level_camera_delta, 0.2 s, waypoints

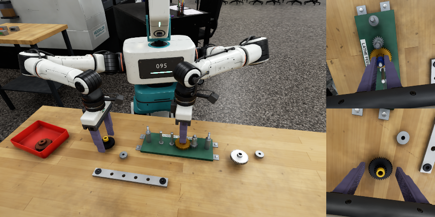R -230 534 491, 0 100 0, -17 0 -99, 76. L 64 510 481, 0 100 0, -17 0 -98, 18. Base. Camera 568, -1 61 79, 100 2 0

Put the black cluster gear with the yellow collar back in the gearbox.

R500507500500500500500 L500500500500500500482 B500500500
